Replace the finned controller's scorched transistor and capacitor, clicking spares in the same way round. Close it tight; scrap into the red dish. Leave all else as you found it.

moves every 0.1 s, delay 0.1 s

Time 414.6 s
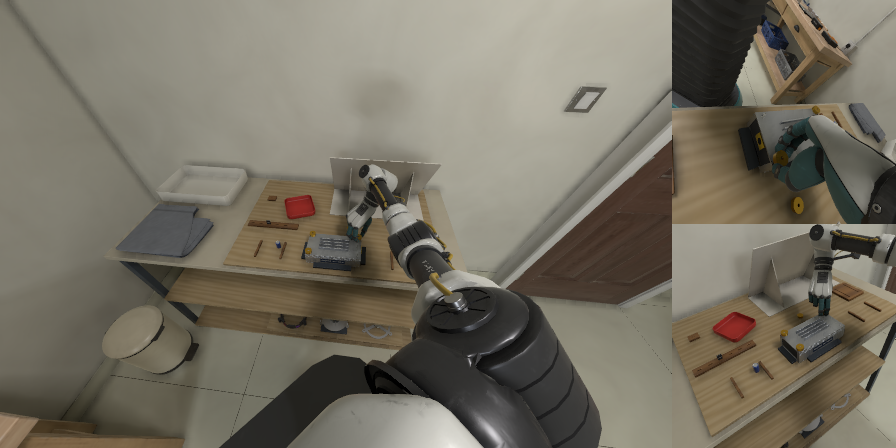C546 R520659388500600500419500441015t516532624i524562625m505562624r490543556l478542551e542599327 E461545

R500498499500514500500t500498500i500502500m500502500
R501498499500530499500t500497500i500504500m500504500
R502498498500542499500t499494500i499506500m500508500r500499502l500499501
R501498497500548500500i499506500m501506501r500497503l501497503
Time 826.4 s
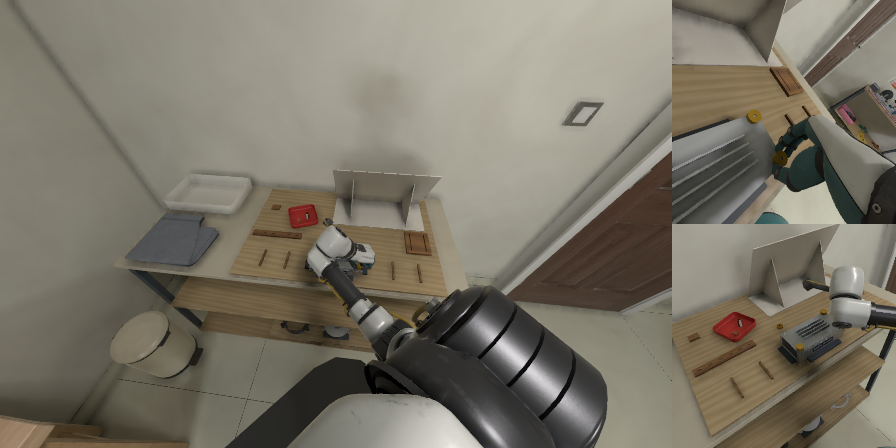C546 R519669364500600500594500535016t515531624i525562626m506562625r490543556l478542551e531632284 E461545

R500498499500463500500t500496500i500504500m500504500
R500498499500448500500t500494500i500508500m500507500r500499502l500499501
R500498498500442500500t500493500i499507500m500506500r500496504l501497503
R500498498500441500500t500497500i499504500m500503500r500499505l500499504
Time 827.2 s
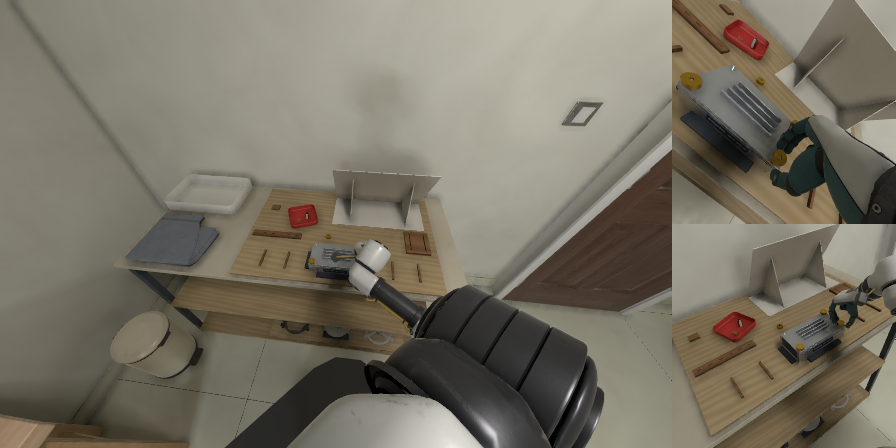C546 R519670365502600500478501597031t515523624i524570626m506570625r490541563l479539558e575619278 E461545

R499498500499450501500r500500502
R498498500499454501500
R499498500499459501500r500499501
R499498501500462501500r500499501
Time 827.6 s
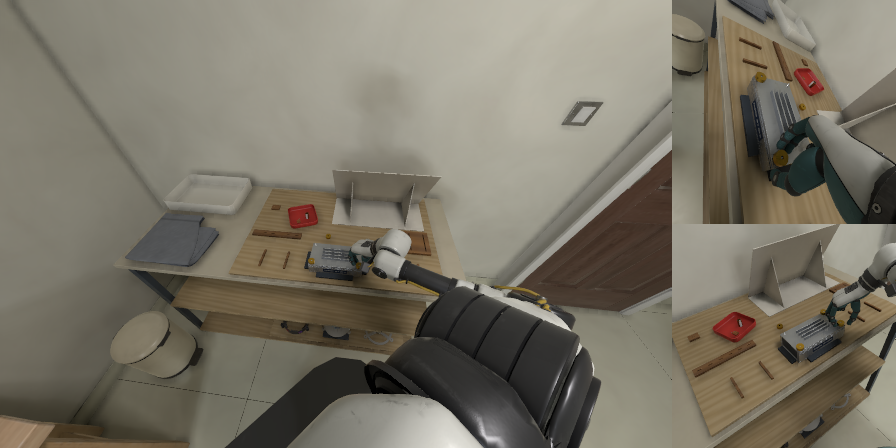C546 R519669364501600500423501564031t515523624i524570626m506570625r490541565l479539560e588601290 E461545

R500498501500464501500
R499498501499464501500
R500498500499463500500
R499498500499461500500
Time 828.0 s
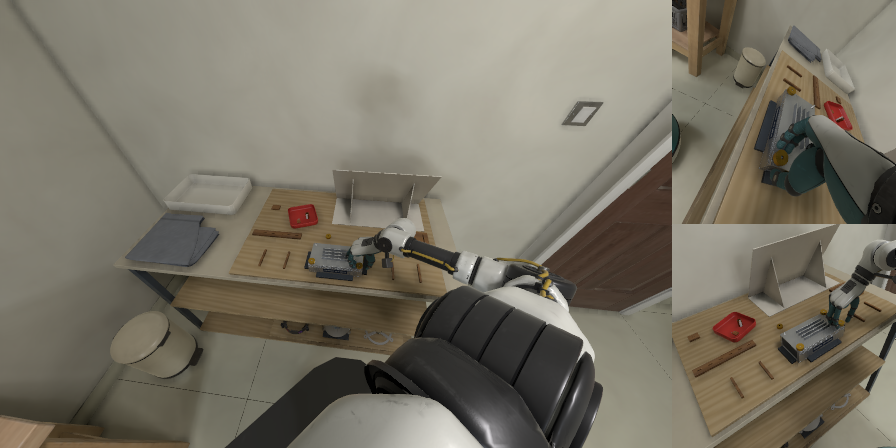C546 R520669364501600500403501526031t515523624i524570626m506570625r490540566l479539560e588596298 E461545

R498498500499457500500
R498498500499452501500
R498498500499447501500
R498499500499444500500
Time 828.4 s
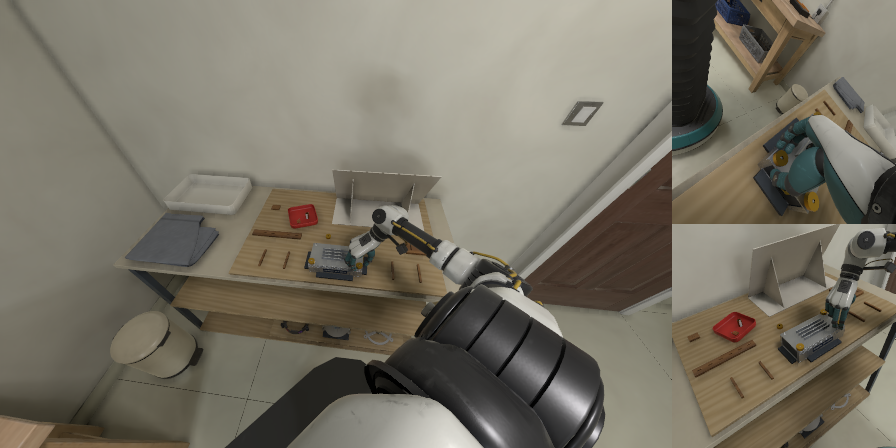C546 R519669365500600501406500466031t515523624i524570626m506570625r490540566l479539560e576603305 E461545

R498498499499450499500
R498497498499470499500
hold
hold
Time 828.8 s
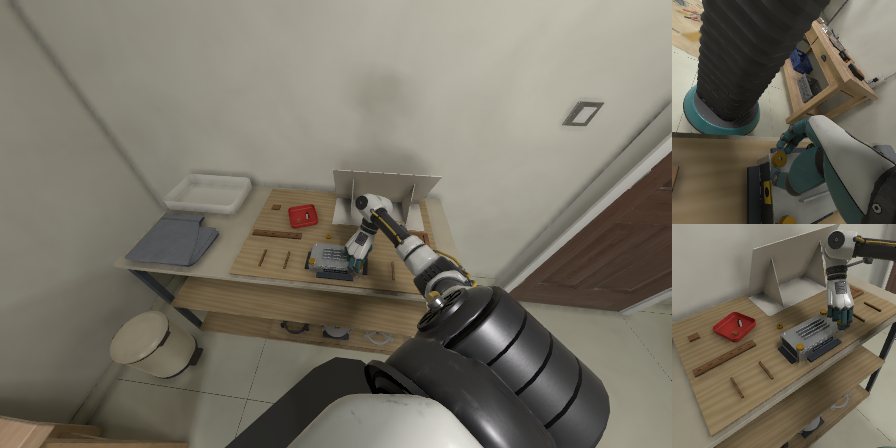C546 R519669364499600500438500421031t515523624i524570626m506570625r490540566l479539560e557611311 E461545

R501499499500500499500
hold
hold
R499499499500501500500t500503500i500495499m500497500
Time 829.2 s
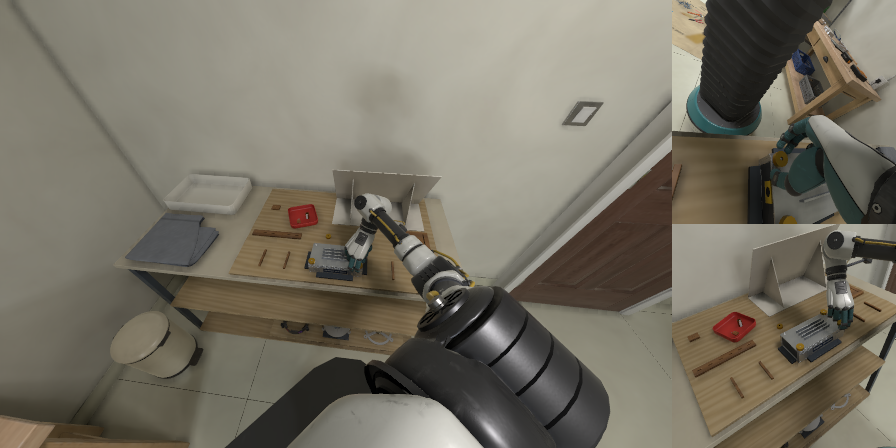C546 R519669365500600500439500421031t515523624i524570626m506570625r490540566l479539560e555611312 E461545

R499499499500502500500t500505500i500493499m500495500
R500499499500504500500i500494500
R500498499500505500500t500504500i500496500m500495500
R501498499500507500500t500504500i500501500m500495500
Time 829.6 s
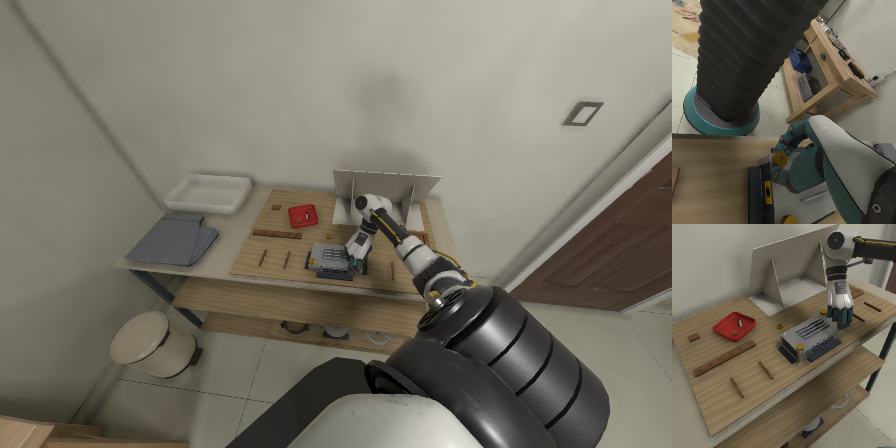C546 R519670365500600500436500423022t515528624i524564626m506565625r490540566l479539560e556611312 E461545

R500498499501512500500t500504500
R500499499501528500500t501506499i499495499m500498499
R501499498500543500500t502518494i498488497m500492496r500500498l500500498
R501498498500552500500t504530487i498483494m499486492r500500497
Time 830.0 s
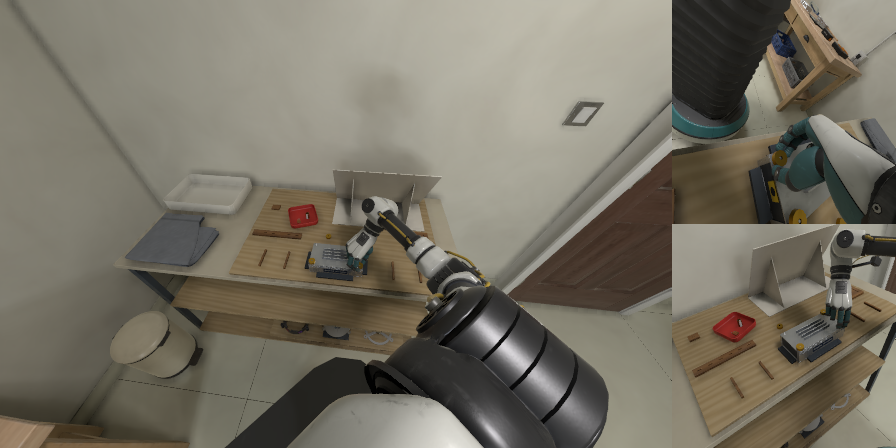C546 R519670365501600500418501443018t514530624i524563625m506563625r490540566l479539560e563610309 E461545

R501498498500554500500t505530487i498483494m499485493r500500497l501500497
R500498497501549500500t506530487i497482493m500484492r500500497
R499498497501543501500t506529488m500484493r500500497l501500497
R499498497501539501500t507527489i496482494m500485494r500500497
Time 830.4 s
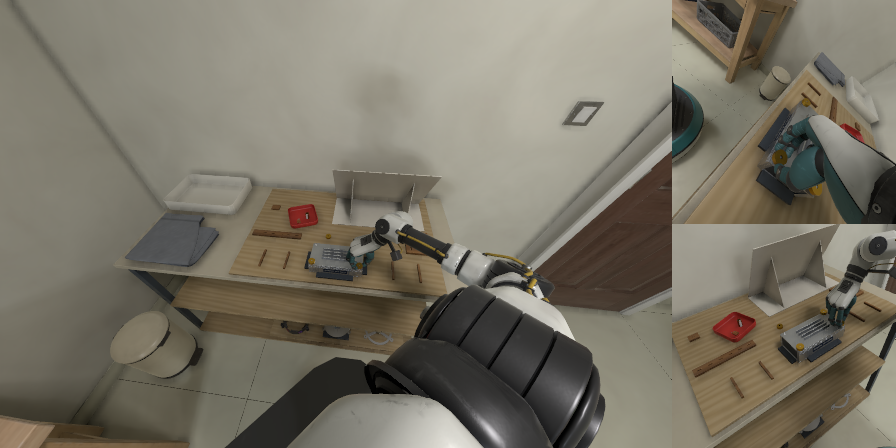C546 R519670365501600500400501509014t513533623i525563625m506562624r490540562l479539556e583599301 E461545

R499498497500537501500t507524490i497484494m499487494r500500497l500500498
R499498497500536500500t506522491i497486495m500489495r500501497l500500498
R498498497500536500500t506519493i497487496m500491496l500500498
R498498497501538500500t505516495i498488497m501492497l500501498
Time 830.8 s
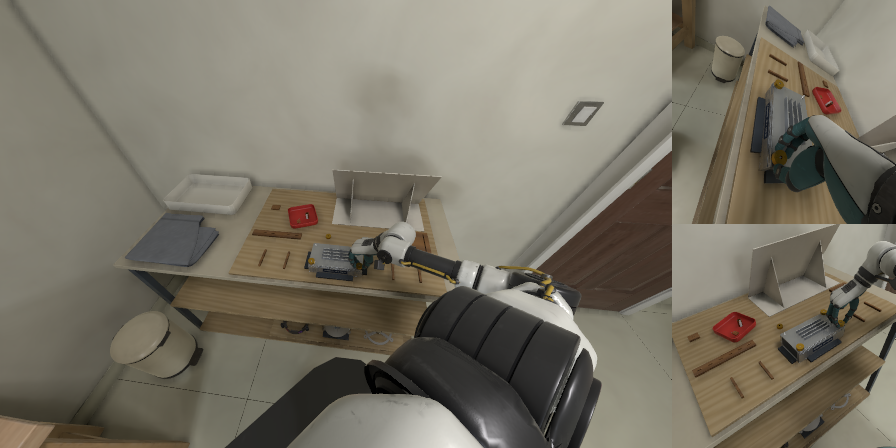C546 R519670364500600499417501556015t514532624i524563626m505561625r490541558l479539553e589598294 E461545

R498498497501543500500t505515495i498488496m501493497r499501498
R498498498501547500500i498488496
R498498499501552499500t504513496i498489496m500493497r500501499l500501499
R498498499500556499500t503514496r500502499
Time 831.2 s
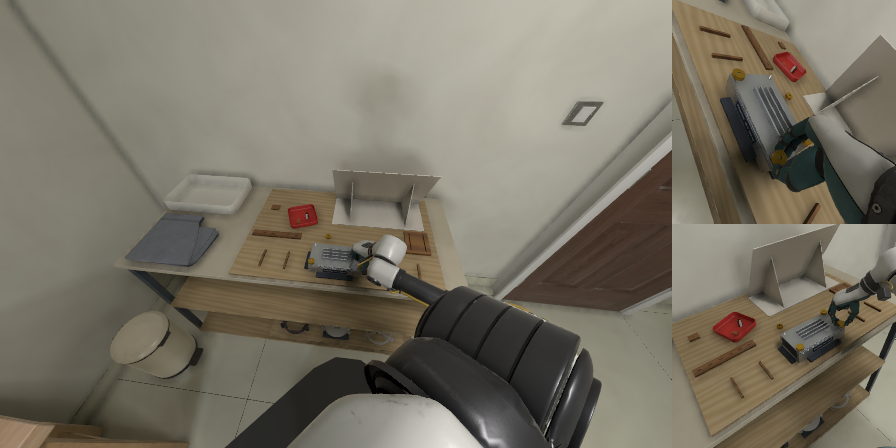C546 R519670364500600500471500596016t515531624i524563626m506561625r490542556l479541552e578616279 E461545

R498498500500558499500t503518495i498487496m500492497l500501499
R497498500500559499500t503520493m500492496
R497498500500558499500i497487496
R497498500500558499500t504519494i497489496m499493497
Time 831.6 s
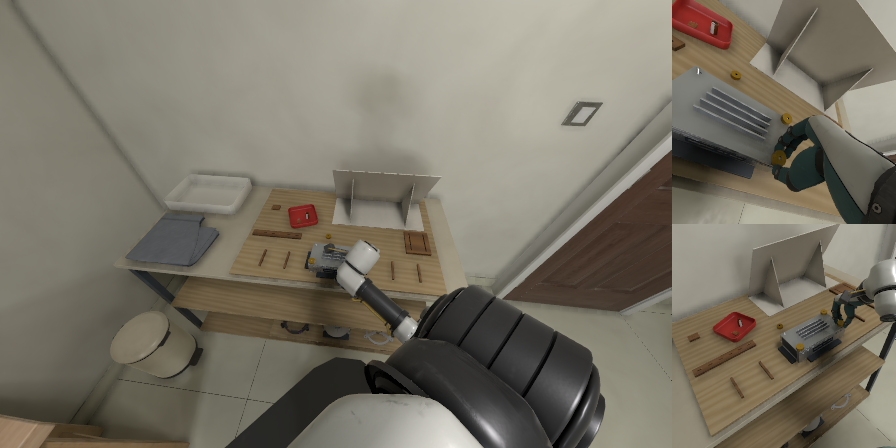C545 R519670364499600499548501588015t514531624i525562626m507561625r490543556l478542551e550631275 E461545

R498498501500558499500t505517494m499494497
R498498501500555499500
R498498501500537498500t505517495i498490497m500495498
Rt505521493i498489496m500494497
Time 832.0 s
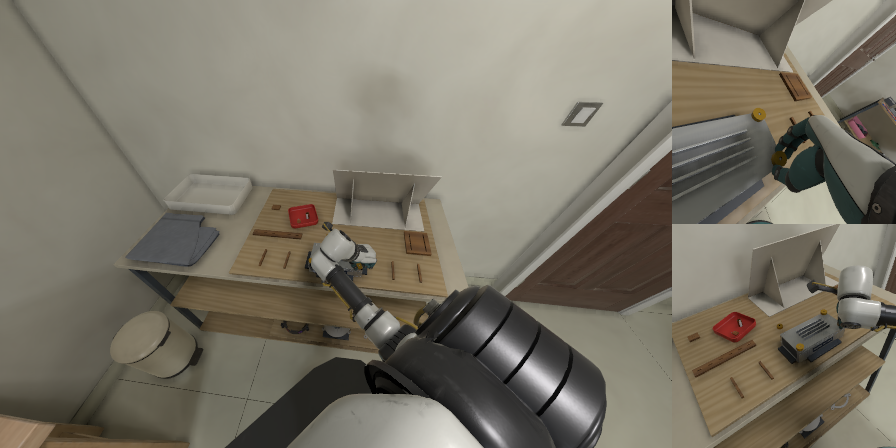C546 R520670364499600500591501541016t515530624i524562625m506560624r490543556l478542551e535632282 E461545

R499497500500503499500t505523492i498487496m500492497
hold
hold
R499498501500498500500t502512497i499493498m500496498
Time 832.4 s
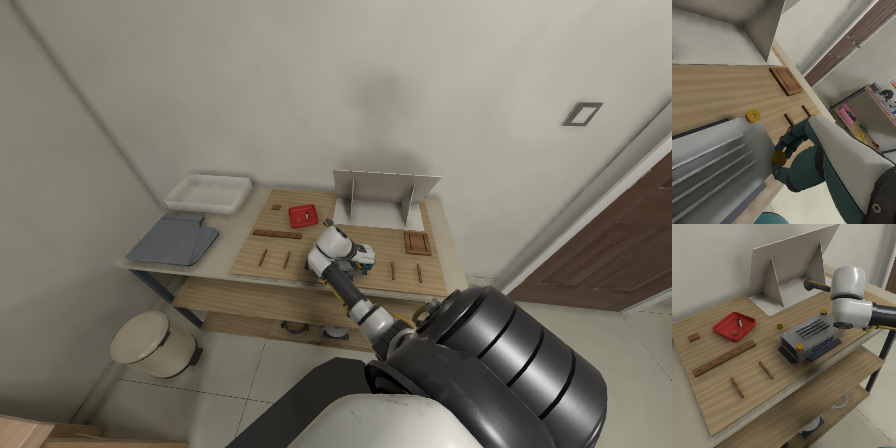C546 R519670364500600500594500535015t515531624i524562626m506560625r490543556l478542551e532632284 E461545

R499498501500493500500t499500500i499500500m500500499
R499498501500474500500t500498500i500502500m500502500
R499498500500455500500t500496500i500504500m500504500
R500498498500443500500t501494499i500507499m500508500r500499502l500499501
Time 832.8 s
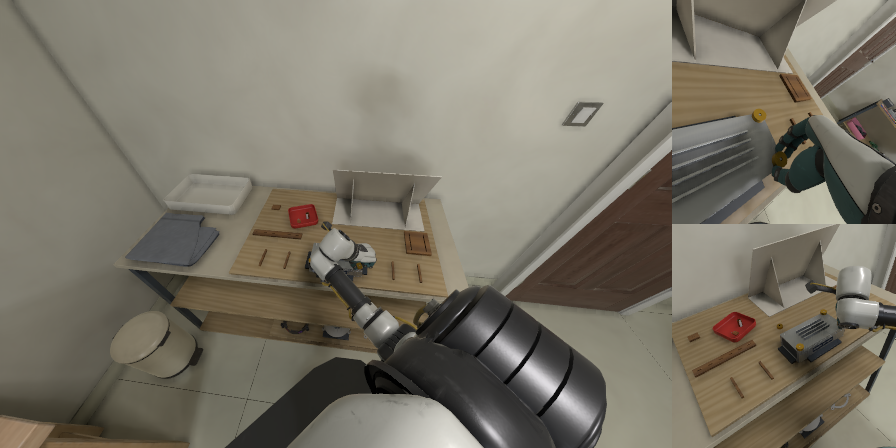C546 R520670365500600500583500555020t515528624i524564626m506562625r490543556l478542551e535632282 E461545

R500498498500441500500t500495500m500508501r500496504l501498505
R500498498500441500500t500498500r500499505l500499504
R499498499500441501500i500501500m501501500r500499503l501498504
R499499499500441501500r500501504l501499504
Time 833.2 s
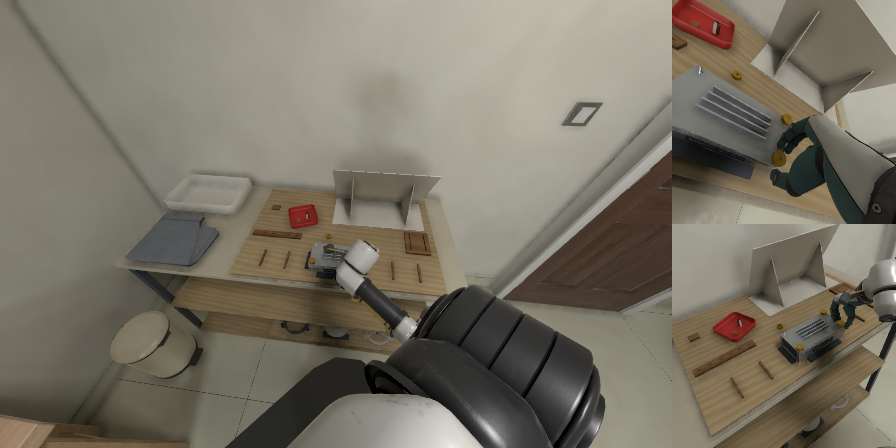C545 R520669365501600500518500598032t515523624i524570625m506570625r490541560l478540555e557629274 E461545

R499499499500442501500l501499504
R499499499500446501500r500501503
R498498500500452501500r500500502
R499498501500457501500
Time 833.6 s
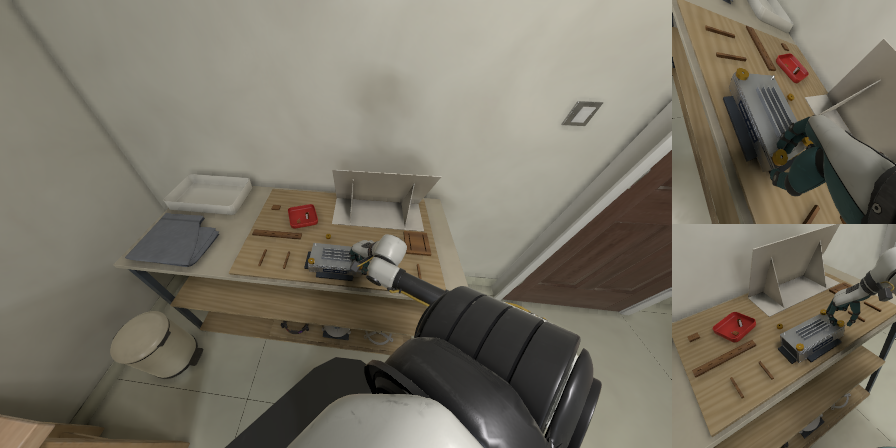C546 R519670364501600500438500579031t515524624i524570625m507569625r490541564l479539559e585607286 E461545

R499498501499461500500r500499501
R500498501499464500500r500499501
R499498501500464500500
R500498501500463500500
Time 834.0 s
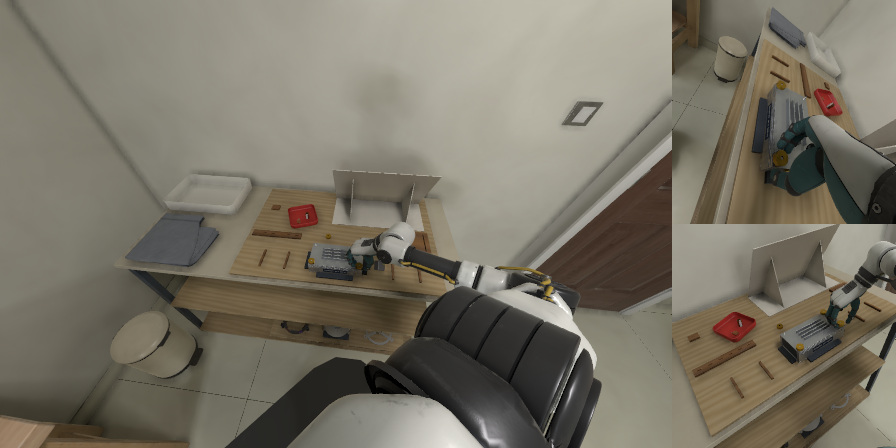C546 R519670364501600500410501544031t515524624i524570625m507569625r490540565l479539559e589598294 E461545

R500498500499461500500
R499498500499460500500
R498498500499455501500
R498498500499450500500
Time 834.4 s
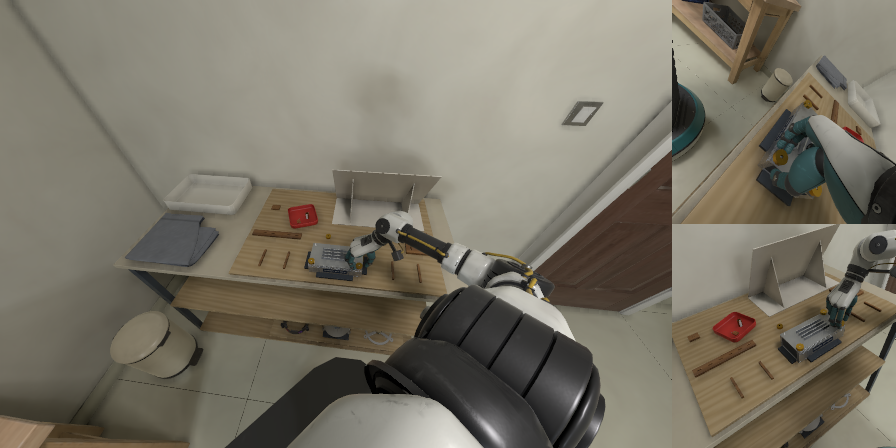C546 R520670365501600501400501491031t515524624i524570625m507569625r490540566l479539559e583599302 E461545

R498498500499445500500
R498499499499444499500
R498498498499459499500
hold
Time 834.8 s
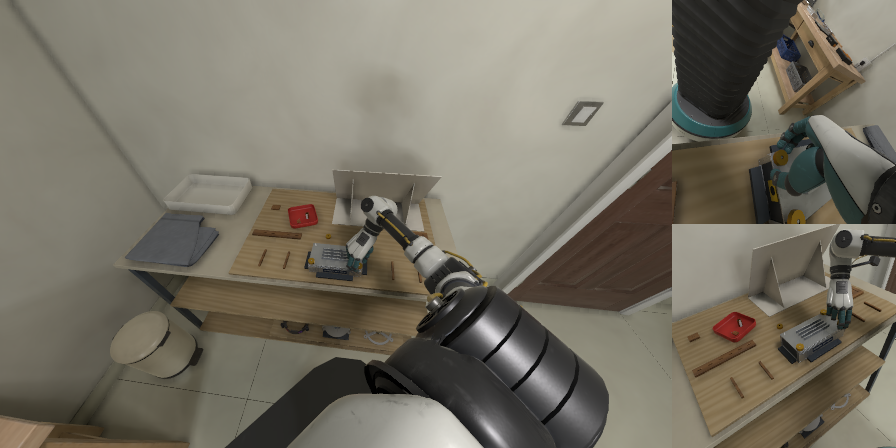C546 R519669365499600501435500424031t515524624i524570625m507569625r490540566l479539559e557611311 E461545

hold
hold
hold
hold
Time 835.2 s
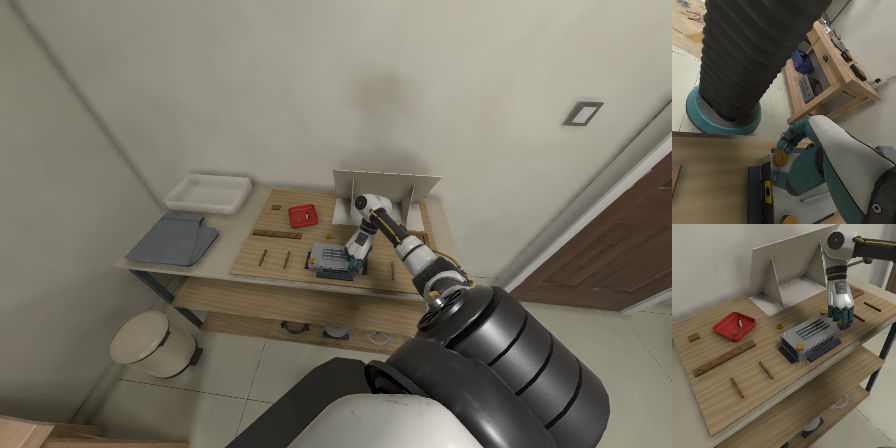C546 R519669365500600500438500421031t515524624i524570625m507569625r490540566l479539559e556611312 E461545

Rt500503500i500498500m500498500
R499499500500502500500t500504500i500491500m500496500
R500499499500503500500t500504500i500496500
R500499499500504500500t500504500i500496500m500496500
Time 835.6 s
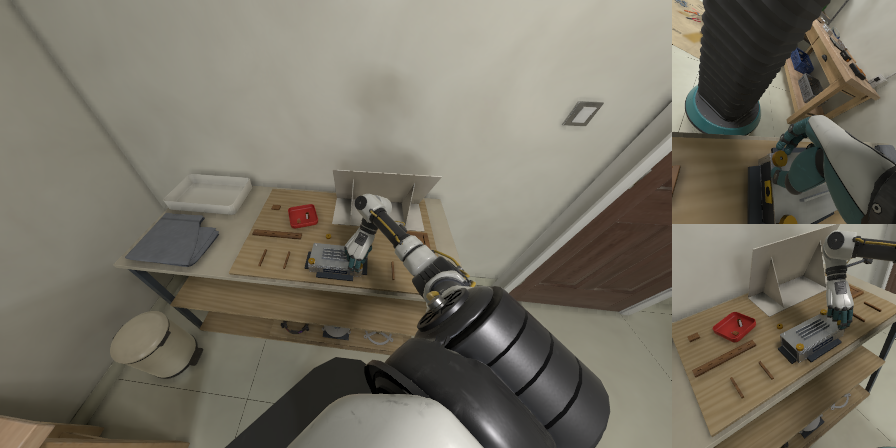C546 R519670365500600500436500423023t515527624i524565625m507566625r490540566l479539559e556611312 E461545

R500498499500507500500t500503500i500501500m500496500
R500498499500513500500t500503500m500501500
R500498499500527500500t500501500i499500500m499500500
R501499499500542500500t501506498i499496499m499496498
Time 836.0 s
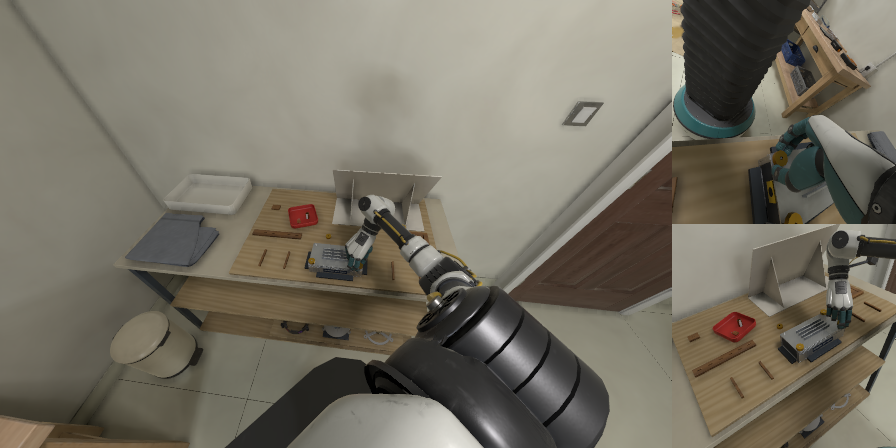C546 R519670365500600500427500432021t515530624i524565625m507566625r490540566l479539559e559611311 E461545

R501499498500551500500t501513496i499492498m500492498r500500497l500501498
R500498498501553500500t502518494i499489497m500491497l501500497
R500498498501548500500t502516495r500500497l501500497
R499498498501543501500t503516495i498489497m499491497r500500497l501500497
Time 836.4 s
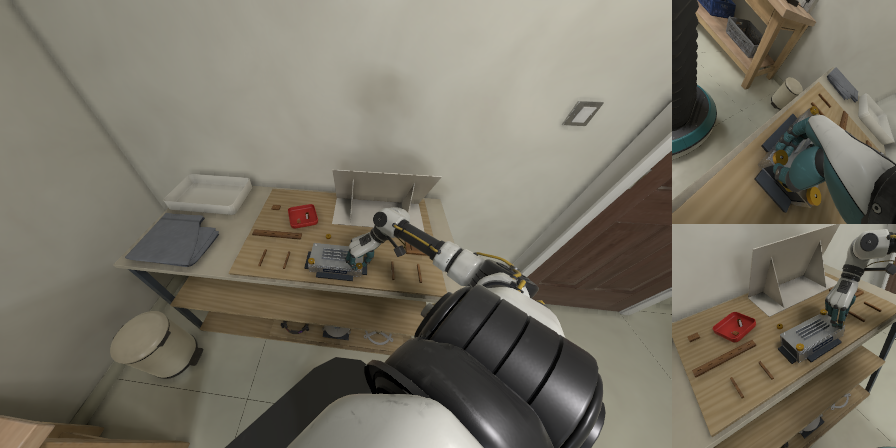C546 R519670365501600499400501500016t514533623i524564625m506564625r490540563l479539557e582600302 E461545

R499498499501540501500r500500497
R499498499501537500500t504516495r500500497l500500498
R499498499501536500500r500500497l500500498
R498498499501537500500
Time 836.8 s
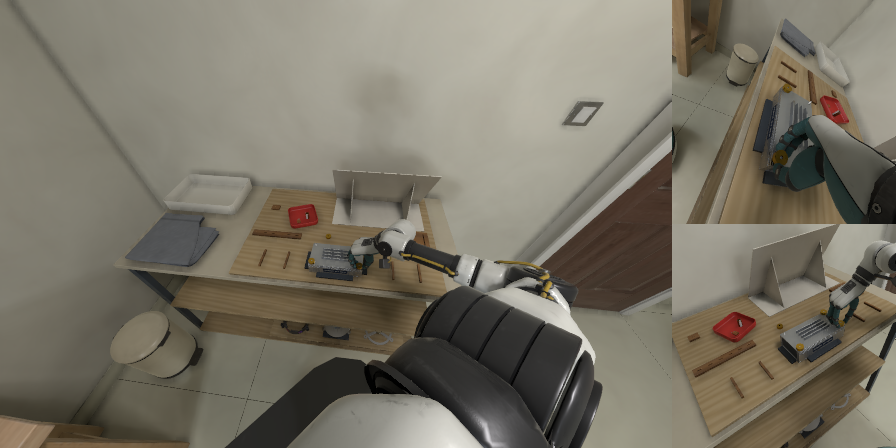C546 R519670364501600499410501545016t515533624i523564625m506563625r491540560l479539554e588597296 E461545

R498498499500539500500
R498498499500542500500r499501498l500501499
R498498499501537500500
R498498499501530500500
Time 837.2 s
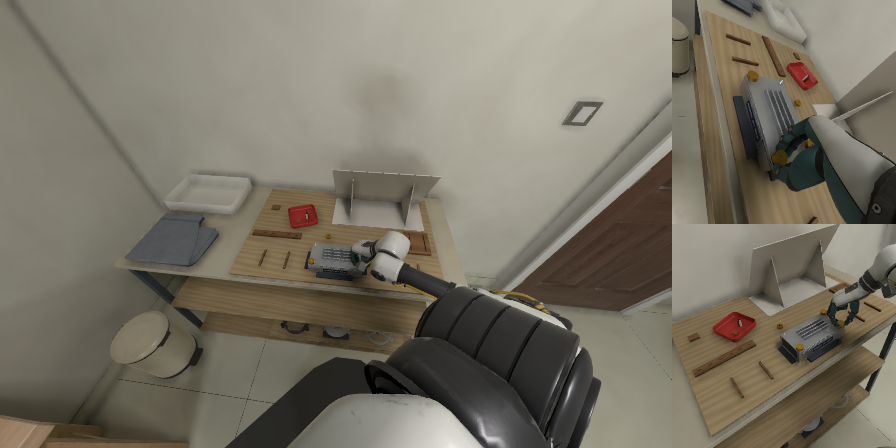C546 R519670364500600499451500587016t515532624i523564625m505563625r490541557l479540552e583610283 E461545

R499498499500525499500r500502499l500501499
R499498500500524499500
R499498500500524499500
R499498500500523500500
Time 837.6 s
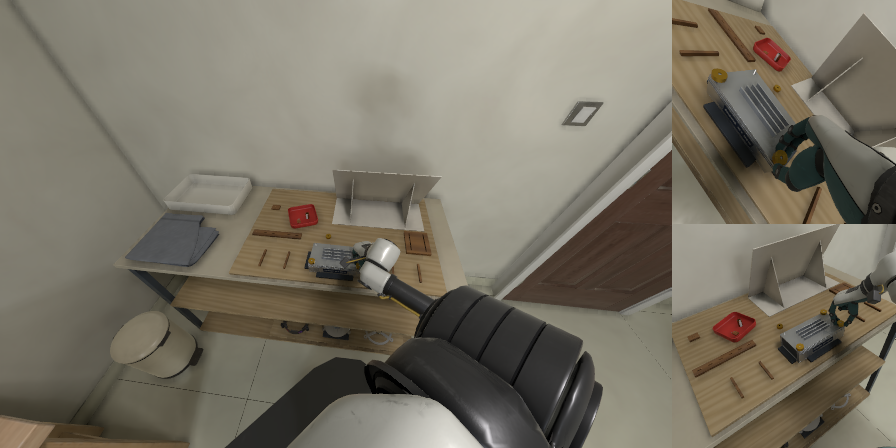C546 R519670364500600500483500599016t514532624i523564625m505562625r490542556l478541551e574620277 E461545

R499498500500523500500
R499498500500523499500
R499498500500523499500
R499498500500523499500
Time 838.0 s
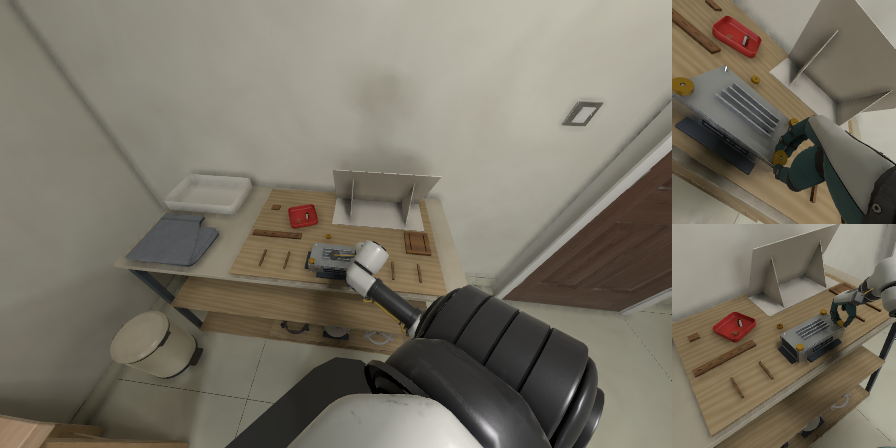C546 R519670364500600500510501599016t513532624i524563625m506562625r490542556l478541551e565625275 E461545

R499498500500523499500
R499498499500523499500t506517494l500501500
R499498500500523500500
R499498500500524500500
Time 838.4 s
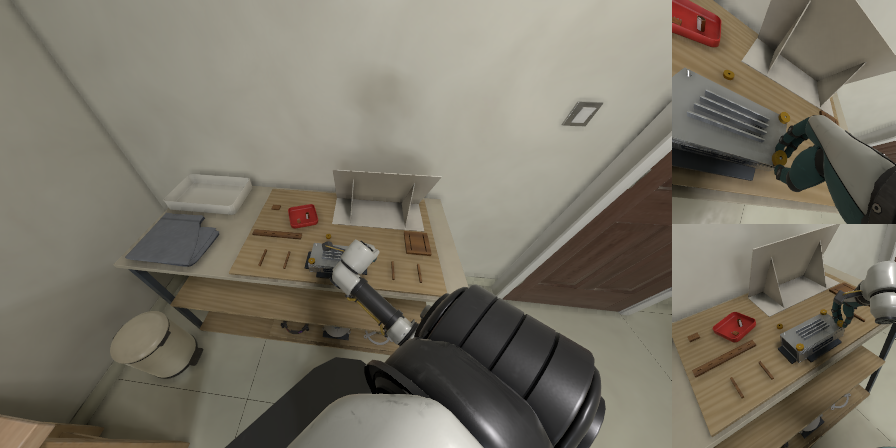C546 R519670364500600500541500591016t512532624i524563625m505562625r490542556l478542551e554630274 E461545

R499498500500524500500t509518494
R498498500500523499500
R499498500500523499500
R500499500500523499500
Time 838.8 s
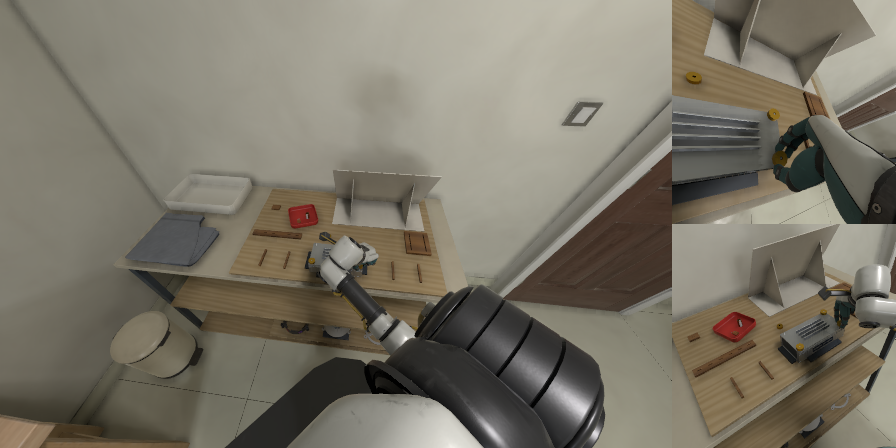C546 R519669365500600500568500574015t514532624i524562625m505562625r490542556l478542551e544632276 E461545

R500499499500523500500
R500499499500523500500
R500499499500517500500
R500498499500509499500
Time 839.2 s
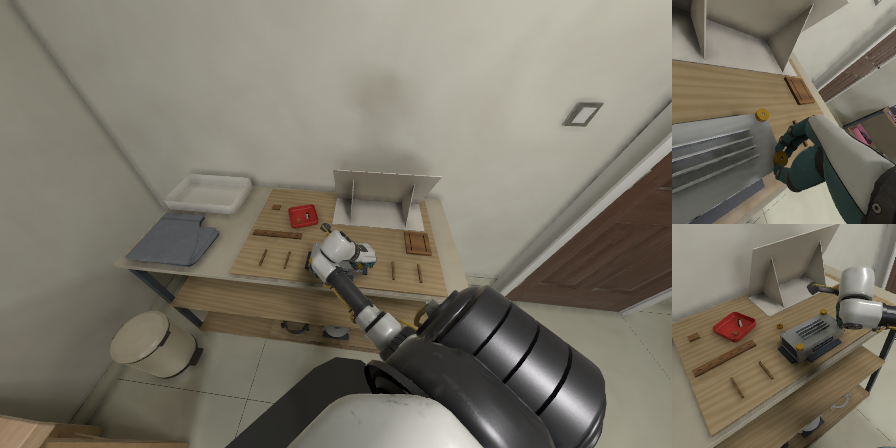C546 R519670365500600500587500550015t513532624i524563625m505562625r490542556l478542551e536632281 E461545

Rt509518494
hold
hold
R500499500500498500500t506512497i499494498m500496498
R499499500500492501500t501503500i500498500m500499500
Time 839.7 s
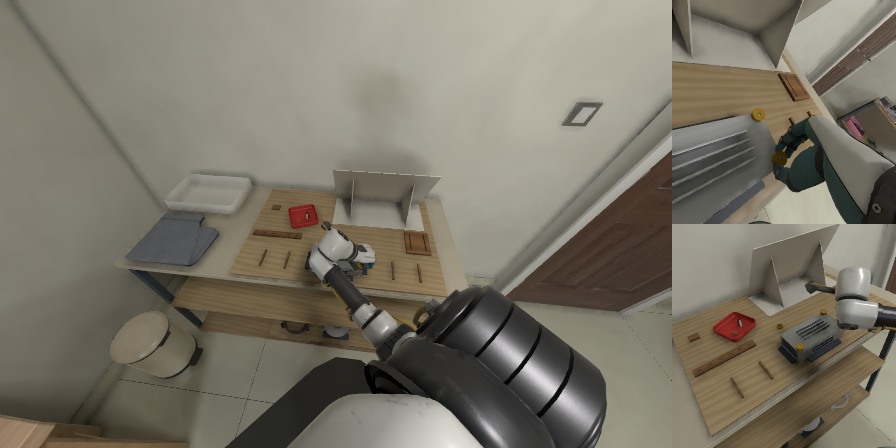C546 R519670365501600500589499546015t513532624i524563625m505561625r490542556l478542551e534632282 E461545

R500499500500475501500t500499500i500501500m500502500
R500499499500460500500t500497500i500504500m500504500
R499499499500468500500t500495500i500506500m500507500r500500501l500500501
R499498499500485500500t501494500i500506500r500500503l501498503
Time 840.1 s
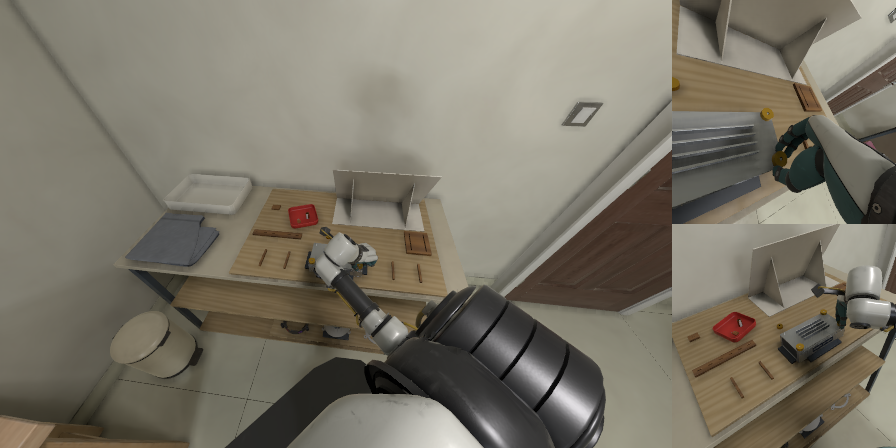C546 R519670365500600500571500570020t513529624i524565625m505563625r490542556l478542551e541632277 E461545

Ri500503500r500499503l500499503
Rt502498500m501502500r500498506l501498505
Rt501500500l500499503
Rr500500504l500500503
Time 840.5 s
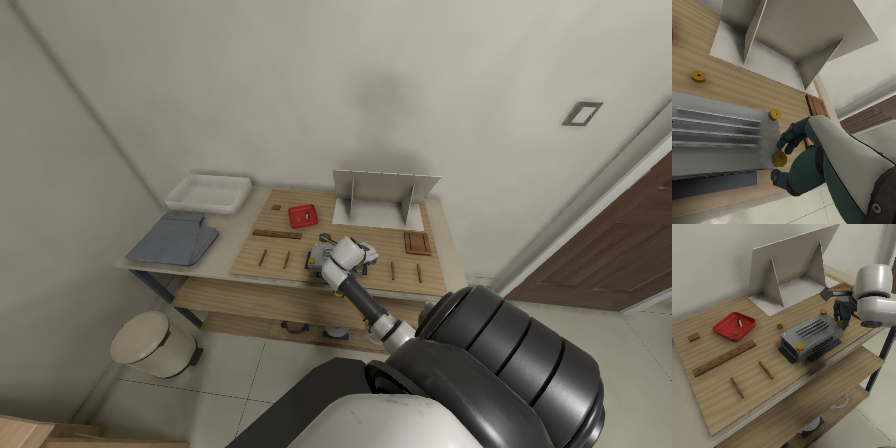C546 R519669365500600500561500579031t514523624i524570625m506569625r490541560l478540555e544632276 E461545

Rt500505500i500495500m500496500r500500504l501500503
hold
Rt500504500i500495500m500496500
Rt500504500i500495500m500496500
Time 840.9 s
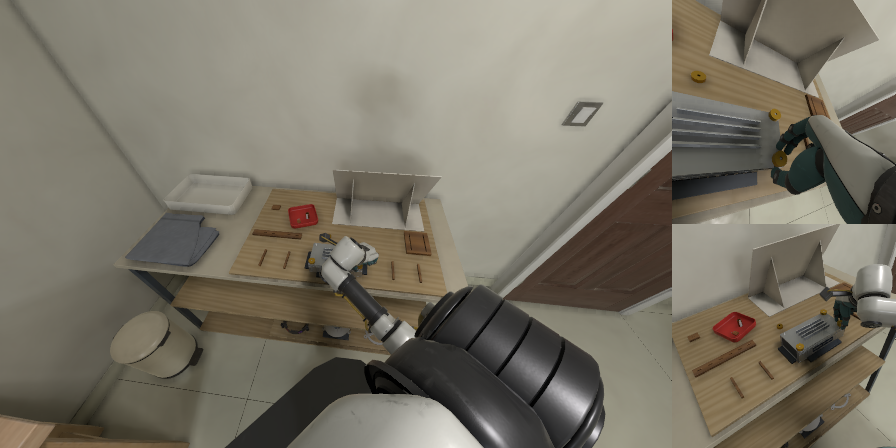C546 R519669365500600500562500579025t515527624i524566625m506567625r490540566l479539559e545632276 E461545

Rt500504500i500496500m500496500
Rt500504500i500499500m500496500
Rt501509497i499494498m500497498r500500499l500500499
Rt502520493i498489496m499492496r500500497l500500497
Rt502521492i498488496m499491496
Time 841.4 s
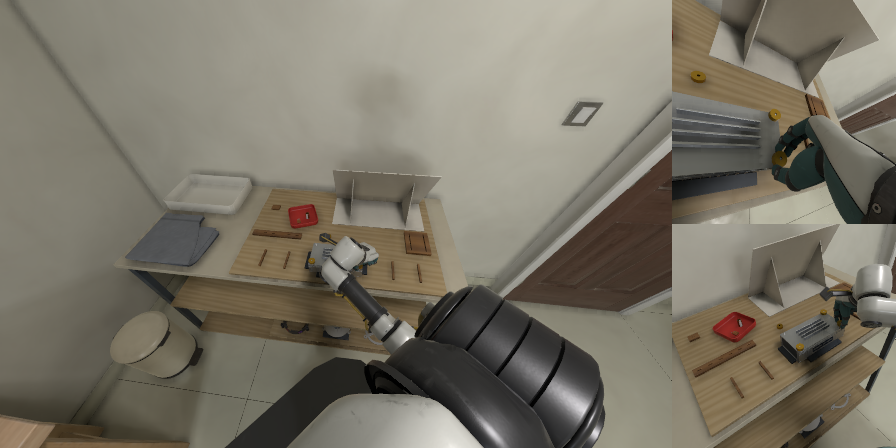C546 R519669365500600500562500579018t515531624i524563625m506563625r490540566l479539559e545632276 E461545

Rt502521492m500491496r500500497l501500497
Rt502522492i498488496m500491496r500500497
Ri498487496r500500497l500500498
Rr500500497l500500498
hold
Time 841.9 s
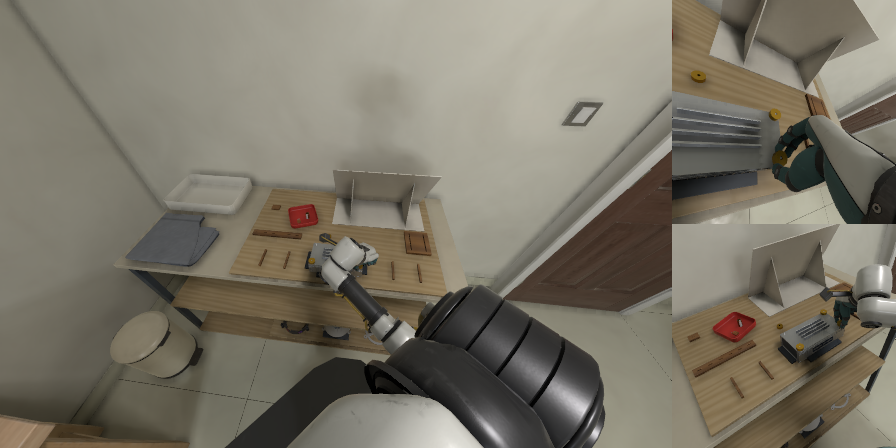C546 R519670364500600500562500579015t515532624i524562625m506562624r490540561l479540555e545632276 E461545

Rt502523491r500501497l500501498
Rt502524490i497487495m500490496l500501498
Rt503528488i497484494m500488495
Rt502528489r499501498l500501499
Rt502527489l500501499
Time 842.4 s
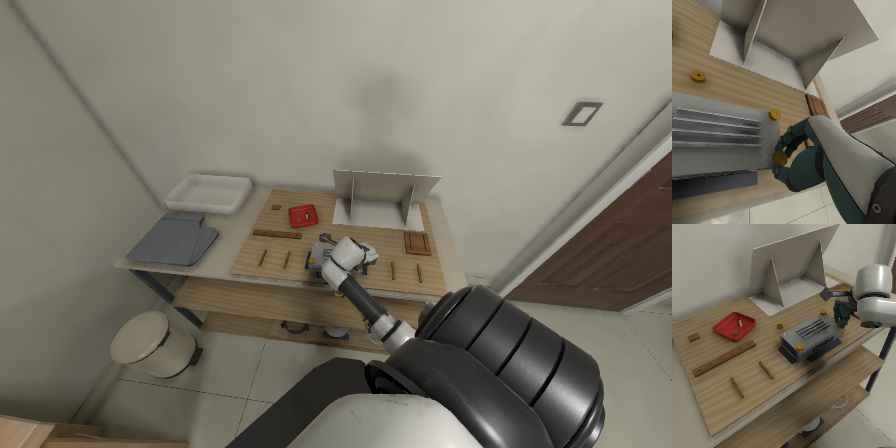C546 R519670365500600500562500579015t515532624i525561625m506562624r490542557l478541552e545632276 E461545

R499498501t502526490i496485495m500489496
Rt502524491i496487495m500490496r500502499
R499498500t502522492i497488496m500491497
R499498500500507500500t501520493i498489496m500493497
R500499500500519500500t500513497i499492498m500496499
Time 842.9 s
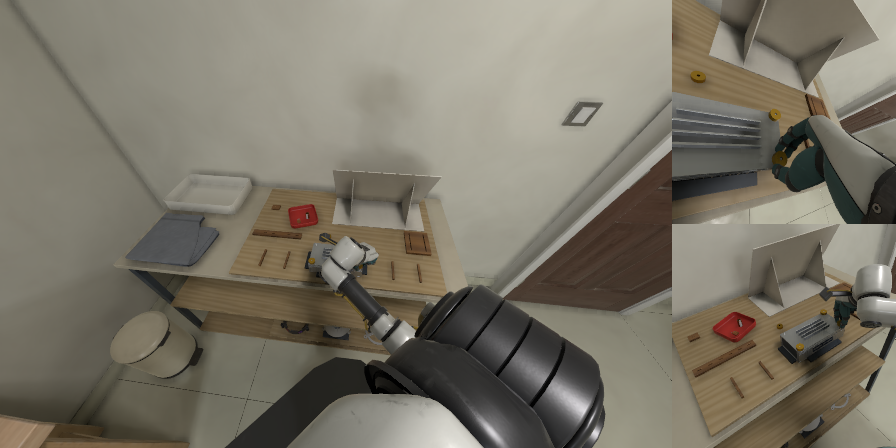C546 R519670365500600500562500579015t515531624i524562625m506562625r490543556l478542551e544632276 E461545

R500499500500528500500t501512497i499493498
R500499499500532499500
R500499499500526499500m500496498
R500499499500514499500t506512497
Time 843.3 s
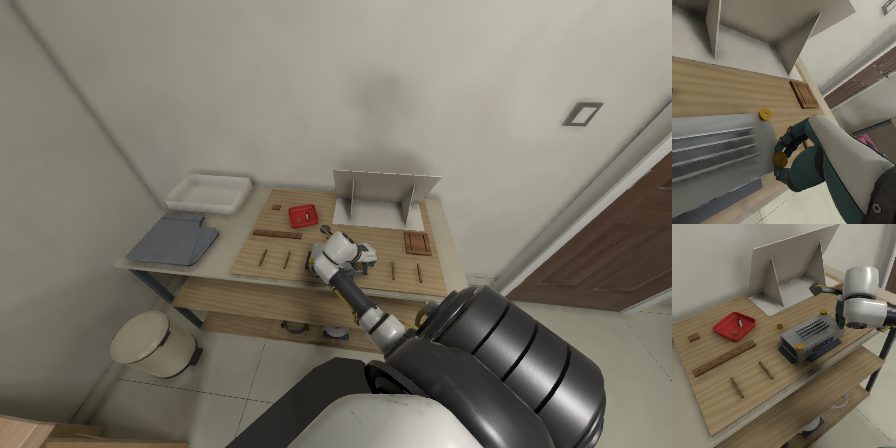C546 R519670365500600500584500555016t511531624i525561625m506562625r490543556l478542551e536632281 E461545

R500499498500505500500t508512497
Rt509512497
hold
R499498500t508515496i498492498
